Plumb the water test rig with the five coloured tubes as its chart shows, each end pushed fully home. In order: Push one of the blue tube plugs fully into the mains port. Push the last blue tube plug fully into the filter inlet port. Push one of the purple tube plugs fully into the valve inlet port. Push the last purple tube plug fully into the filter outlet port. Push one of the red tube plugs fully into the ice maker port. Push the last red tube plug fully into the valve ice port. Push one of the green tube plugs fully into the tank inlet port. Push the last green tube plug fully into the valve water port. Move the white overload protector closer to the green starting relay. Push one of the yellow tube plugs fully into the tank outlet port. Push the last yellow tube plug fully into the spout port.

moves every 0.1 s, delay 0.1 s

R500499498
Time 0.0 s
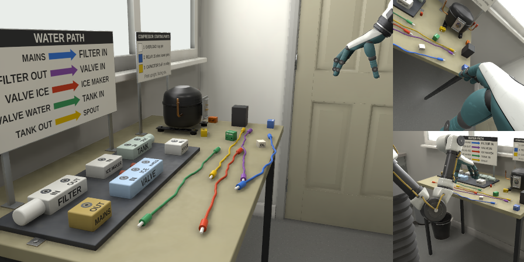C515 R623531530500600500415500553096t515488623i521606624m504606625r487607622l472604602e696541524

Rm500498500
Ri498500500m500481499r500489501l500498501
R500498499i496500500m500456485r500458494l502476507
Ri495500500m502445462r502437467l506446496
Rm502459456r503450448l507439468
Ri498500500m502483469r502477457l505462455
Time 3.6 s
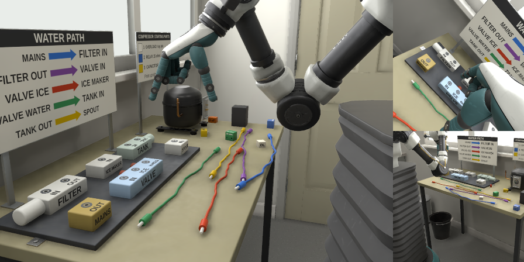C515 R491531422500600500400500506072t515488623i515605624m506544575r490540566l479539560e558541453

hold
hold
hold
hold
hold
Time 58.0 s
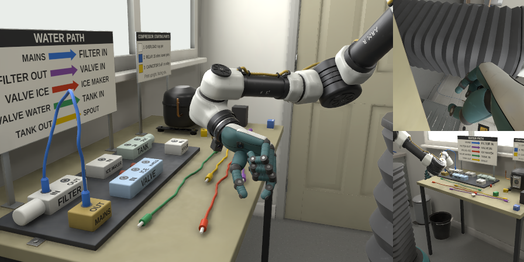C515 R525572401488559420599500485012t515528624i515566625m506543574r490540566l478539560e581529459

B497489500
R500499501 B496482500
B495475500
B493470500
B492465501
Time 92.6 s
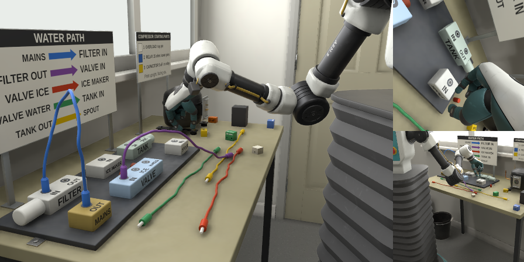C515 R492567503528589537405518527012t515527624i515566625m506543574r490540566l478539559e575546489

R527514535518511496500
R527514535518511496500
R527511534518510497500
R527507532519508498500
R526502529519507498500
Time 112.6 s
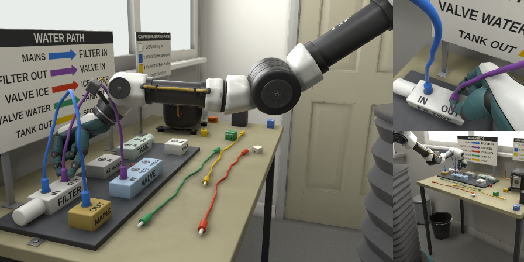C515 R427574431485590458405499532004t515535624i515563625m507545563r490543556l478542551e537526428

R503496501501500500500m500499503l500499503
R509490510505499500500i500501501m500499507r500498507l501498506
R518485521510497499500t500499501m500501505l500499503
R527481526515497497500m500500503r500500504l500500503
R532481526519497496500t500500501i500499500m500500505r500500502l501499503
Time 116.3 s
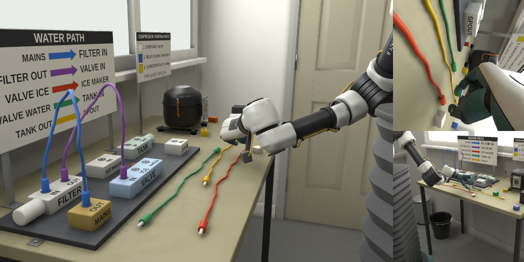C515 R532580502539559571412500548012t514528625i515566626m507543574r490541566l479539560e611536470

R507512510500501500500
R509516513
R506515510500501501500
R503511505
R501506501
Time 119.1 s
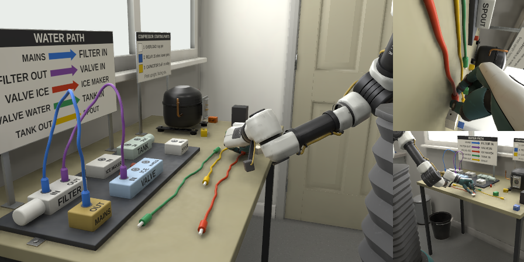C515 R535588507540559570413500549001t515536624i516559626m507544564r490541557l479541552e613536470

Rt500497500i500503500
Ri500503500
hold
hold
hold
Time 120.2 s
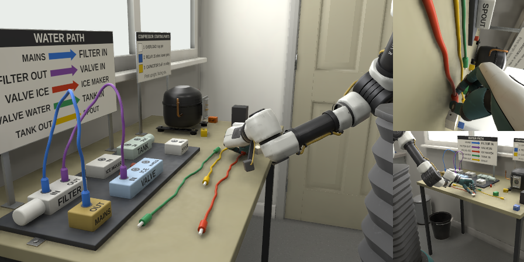C515 R535588507540559570413500549003t515534625i516561626m506543573r491540565l478539559e613536470

Rt502515495i503485494m500500498r499500498l501500498
Rt503524490i504476489m500500497r500500497
Rt503525490i504476489m500500497r500500497l501500497
Rt503525490i503475489m500500497r500500497l501500497
Rt504525490m500500497r500500497
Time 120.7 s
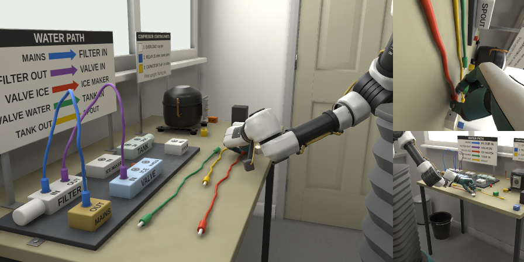C515 R535587507540559570413500549001t514535624i516559625m506544571r490540563l479540557e613536470

Rm500500497r500500497l500500498
Rm500500497r500500497l500500498
hold
Rm500500497r500501497l500501498
R498496499
R491486497497501502500m500500497l500501498
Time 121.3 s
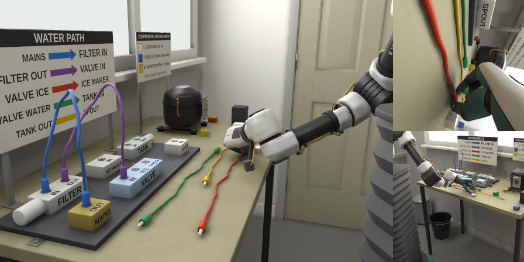C515 R535588507540559570413500549001t514535624i516558625m506544566r490540558l479540553e613536470

R482476495494502505500
R470474493490502509500i504476489m500501498r500501499l500501499
R462478491488502512500
R457480489486501513500
R457481488485501513500r499502499
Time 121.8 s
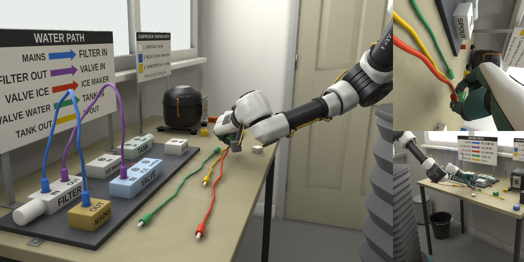C515 R525580505534571562414496552001t514536624i518559626m506545563r490541556l478542551e607531477

R457481488485500513500
R457481488486500513500t506525489
R457481488486500513500
R457482489486500513500t507524490
R457483490485501513500
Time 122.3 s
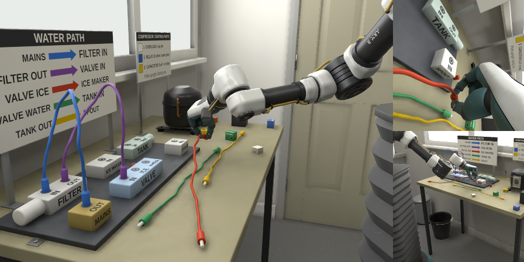C515 R502572498517589541416491554000t513536624i519559626m506545563r490543556l478542551e595527479

R457485490485501513500t508524490i501475488
R458486489485501512500
R458487487484501512500
R459490485484500512500
R459491484484499512500
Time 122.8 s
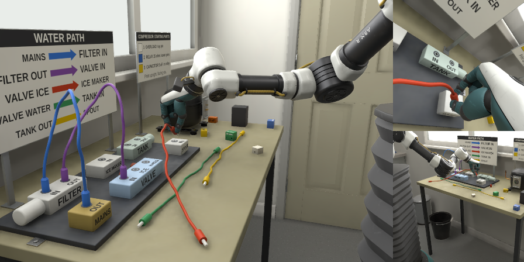C515 R481565493498599517420488558001t515536624i517559626m506545563r490543556l478542551e582529475

R460494481484498511500
R461495479484498510500i503476489
R463498477483498509500
R465498477483497509500
R467499476483497508500
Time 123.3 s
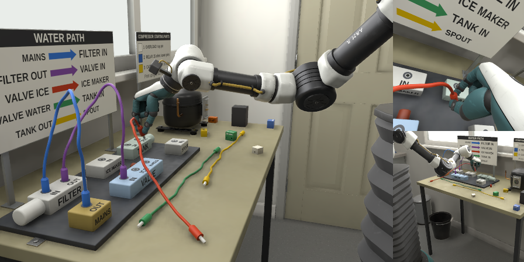C515 R460563483480597488420491559001t517536624i517559626m506545563r490543556l478542551e569533466

R469500476483497508500
R469502475482497507500
R471504475482497507500
R476509478485498506500
R483515483489499505500
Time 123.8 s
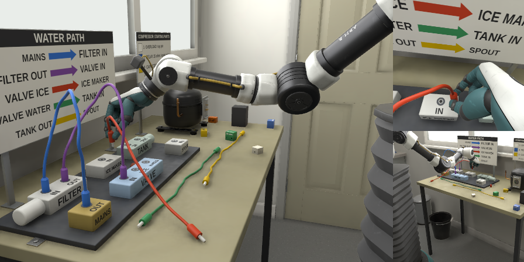C515 R443564470470586459417498556001t517536624i517559626m506545563r490543556l478542551e557532457

R492512490
R498504496
hold
hold
hold
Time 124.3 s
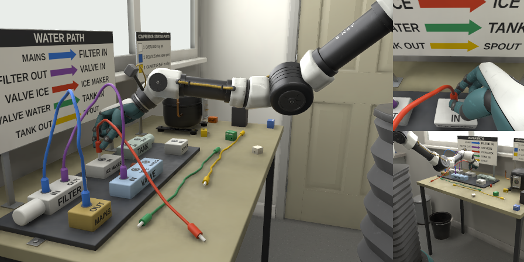C515 R438569465467580450417500556001t517536624i517559626m506545563r490543556l478542551e553531452

hold
hold
R503497499
hold
R503497500
hold
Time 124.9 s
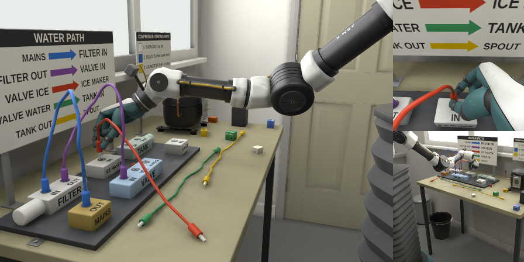C515 R438569465467580451417500556001t517536624i517559626m506545563r490543556l478542551e553532453

hold
hold
R502499499500500501500
R503501500
R504503500500500502500
R504504500
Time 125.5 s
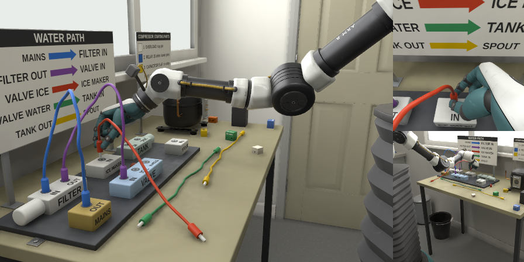C515 R438569465466580451417499556001t517536624i517559626m506545563r490543556l478542551e554532453

R503505499
R502505499
R501504498
R501503498
hold
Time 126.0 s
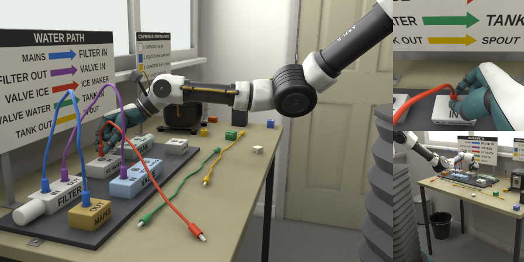C515 R439572466465580450417498556001t517536624i517559626m506545563r490543556l478542551e555533453

R501501499
hold
Rt503525489
hold
hold
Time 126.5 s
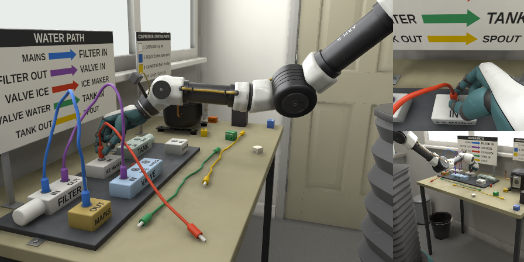C515 R439573465465580450417498556001t517536624i517559626m506545563r490543556l478542551e554533453

R502501498t504535482i505466481
R502504498t505539478i507462477
R502507497t505540477i507461476
R502509497
R503510496
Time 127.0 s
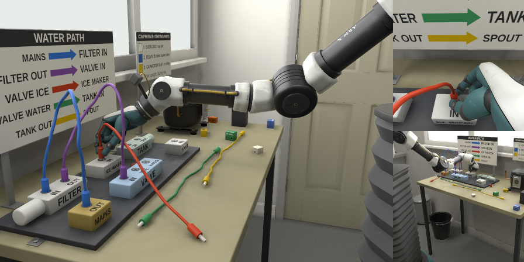C515 R439573465464579451417498556000t517537624i516559625m506545563r490543556l478542551e554533452

R502511496
R502509497
R502508497
hold
hold
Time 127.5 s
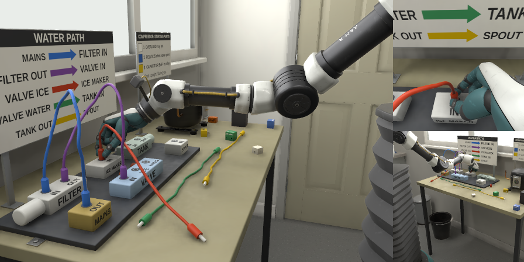C515 R439575465464579451417497556000t516538623i516560626m506545563r490543556l478542551e554533452

R501505497
R501503497t503530486i506468484
R501500497t501511496i502488496
R501498498t500499500i500501500
R501498498t501497500i500503500
Rt500496500i499505500
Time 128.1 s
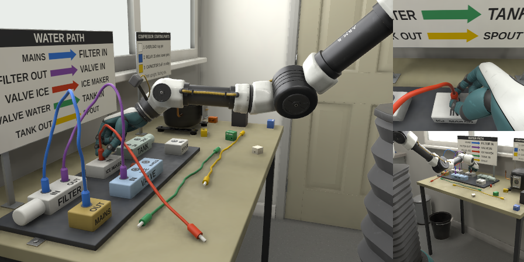C515 R439574465465579451417498556003t516535624i516561626m506545563r490543556l478542551e555533452

R501497498t500492500i499506499m500499505r500498504l501498502
R503496500500499500500t499493500m500499504r500499504l501497503
R513492506502496500500t499496501i499501500m500499507r500498507l500499504
R525489512503492500500i500499500l500499503
R533488506505487499500m500501504r500500504
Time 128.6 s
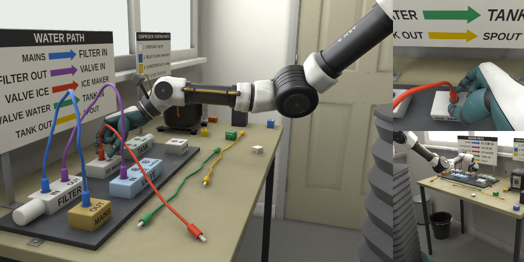C515 R442573466467580451415498553013t515527624i515568625m506543569r490541561l478540555e556533454

R535489494506483498500i500499500m500501503r500500502l501500502
R534490482506481497500m500500502r500500502l501500502
R532491475505480497500m500500502r500500502
R531492470504480497500m500500502l500500502
R530493466504480497500m500500502r500500501
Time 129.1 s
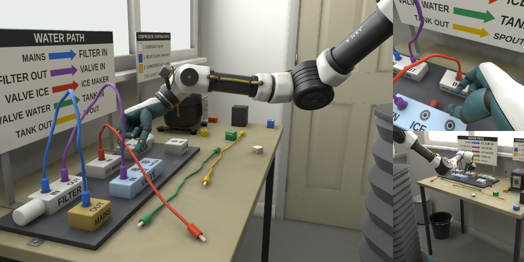C515 R458569461484586451404497526013t515528625i515567626m506544573r490541565l479539558e569531467

R531493463504480497500l500500502
R531493460504480497500
R531493458503480497500
R530495455503480498500
R529497454502480499500
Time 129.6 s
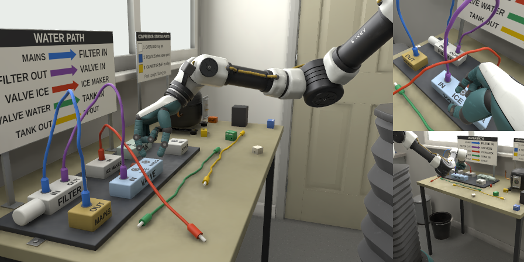C515 R474567443504589455400501493012t515528625i515567625m506544574r490541566l478539560e576531472

R527499454502480500500
R524501455502480500500
R522504454502480501500
R519506454502480501500
R516508454501480502500
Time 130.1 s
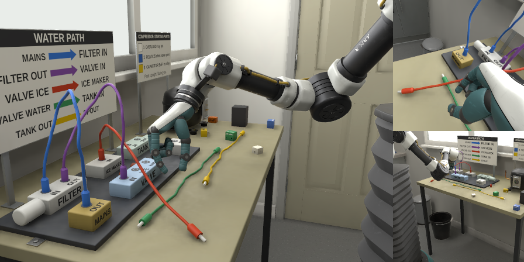C515 R487568421518591463408501460012t515528625i515567625m506544574r490541566l478539560e578538464

R514509453501480501500
R513511453501480501500
R510514459500483501500
R508516468500487501500
R505511482500493500500
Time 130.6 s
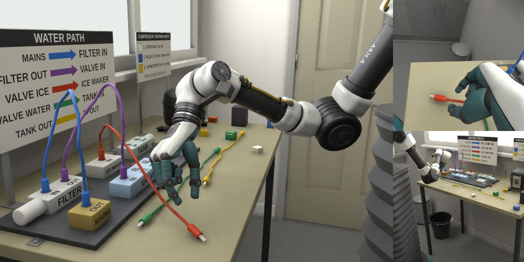C515 R493575399526592471426500433012t515528625i515567625m506544574r490541566l478539560e574549441

R503504493500497500500
hold
hold
hold
R500498499
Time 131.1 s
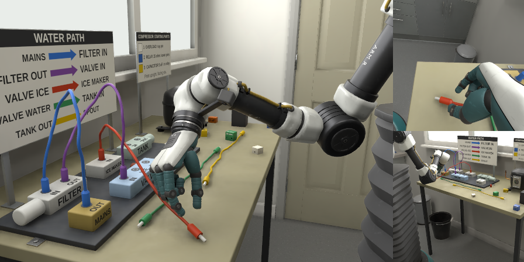C515 R494577397527592472429500430012t515528625i515567625m506544574r490541566l478539560e574551436

R501500498
R503507497
R505516495
R506520494500501500500
R505519494
R503512496
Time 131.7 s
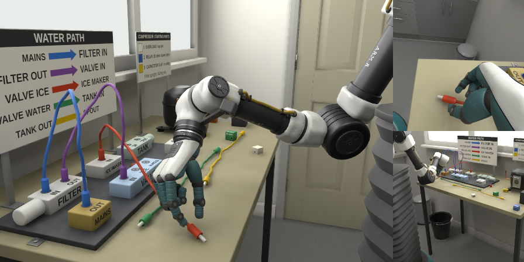C515 R495582395527592472429500430012t515528625i515567625m506544574r490541566l478539560e576552434

R502506498
R501501500500500500500
hold
hold
Rt500506500i501495500
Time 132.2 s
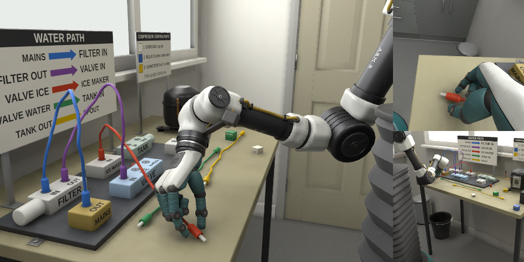C515 R496586394527592472428500430012t515528625i515567625m506544574r490541566l478539560e577553433

hold
Rt500506500i500495500
Rt500506500i500495500
Rt500506500i500495500
Rt500505498i501495498
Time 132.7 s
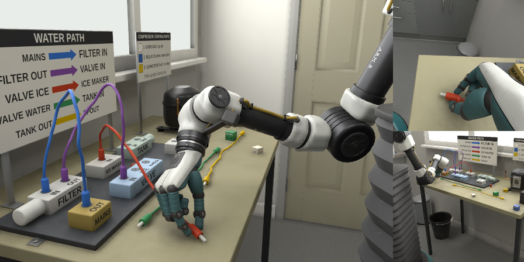C515 R496586394527592472428500430004t515534625i516562626m506544574r490541566l478539560e577553433

Rt501514494i502486494m500500498r500500498l501500498
Rt502523490i504477490m500500497r500500497
Rt503526489i505475489m500500497l501500497
Rm500500497r500500497l501500497
Rm500500497r500500497
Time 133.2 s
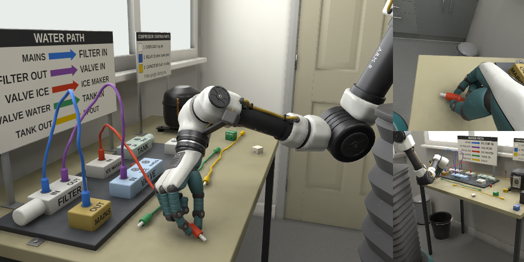C515 R496586394527592472428500430001t515536624i516559625m506544572r490540564l479539558e577553433

Rm500500497r500500497l501500498
Rm500500497r500500497l500500498
hold
Rm500500497r500501497l500500498
hold
Rm500500497r500501498l500501498
hold
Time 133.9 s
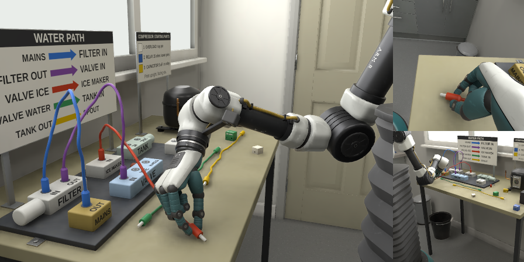C515 R496586394527592472428500430001t515536624i516559625m507544566r490541558l479539553e577553433

R500497500m500501498r500501499l500501499
R498489505503500503500
R495479512506501506500
R492477519510501510500m500500499r499501499l500501499
R490482524513501512500
R488487527514501513500
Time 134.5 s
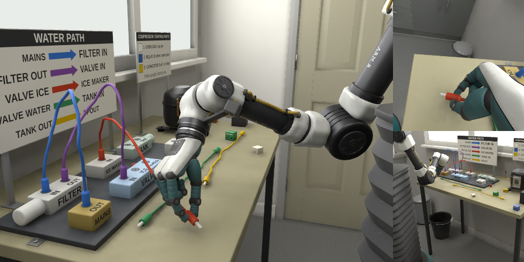C515 R494580399520596478428500431001t515536624i516559625m507545563r490542557l478541551e577552435

R487488528514501514500
R486488528514501514500
R485487529515501514500
R485486530515501514500
R485486532515502514500
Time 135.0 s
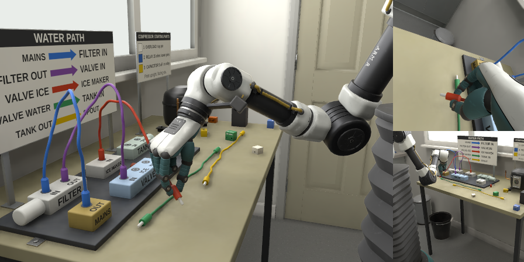C515 R486575414497600502427499432001t515536624i516559625m507545563r490543556l478541551e578551440

R487487534515502514500
R488488534515501513500
R487489533516501513500
R485489532516501513500
R483490527515501513500
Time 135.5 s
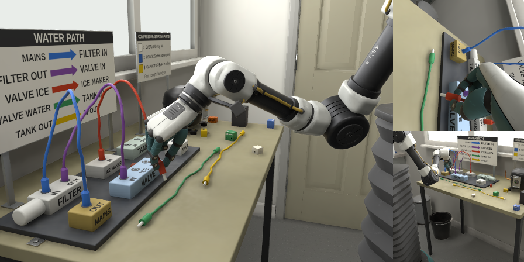C515 R478569432475593527425499434001t515536624i516559625m507545563r490543556l478541551e581549446

R481490523515500513500
R478492518515500514500
R476494514515500514500
R478503509513500511500
R483512505511500508500
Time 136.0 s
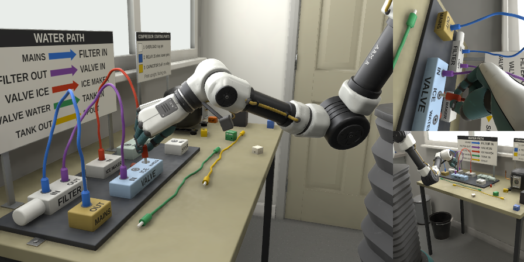C515 R468565445456575549425499434001t515536624i516559625m507545563r490543556l478541551e580550445

R491512501506500505500
R497505499
hold
hold
hold
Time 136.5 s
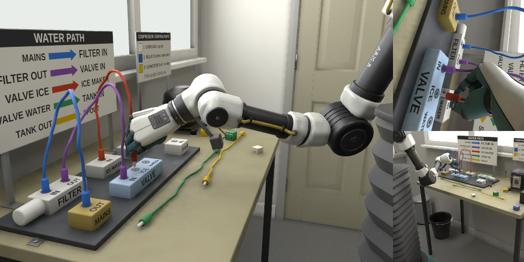C515 R462568446451567556425500434001t515536624i516559625m507545563r490543556l478541551e580552439

R502501499
R503503499500500501500
R503506499
R502506499
R502507499
R501506499
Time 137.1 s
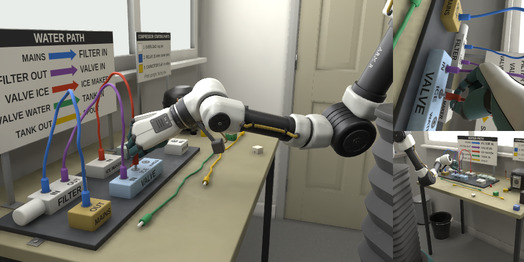C515 R463570446450566556425499434001t515536624i516559625m507545563r490543556l478541551e581552439

hold
R501503500
hold
hold
hold
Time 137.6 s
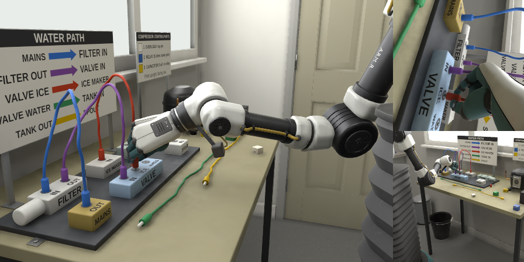C515 R463572446450566556425499434001t515536624i516559625m507545563r490543556l478541551e582552439

R502502500t505535482i507466482
R502504501t506539478i508462478
R502506502t506540477i508462477
R502508502l500501500
R502510502
